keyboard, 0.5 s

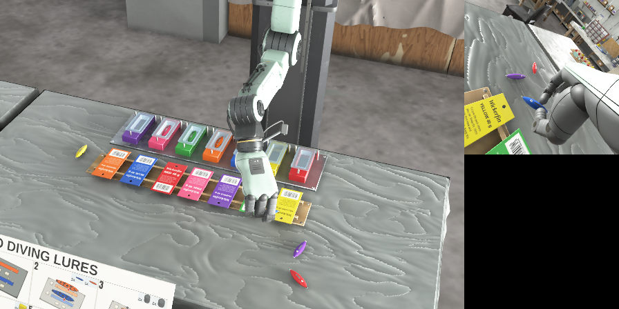R 94 1055 1094, -2 100 -6, 23 -6 -97, 3, tips 22 39 129, 25 69 131, 8 53 77, -14 51 69. Base. Camera 1113, 1 62 78, 100 -2 0

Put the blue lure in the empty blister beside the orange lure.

> a52 r16 w113 k3 q20 j7 x3
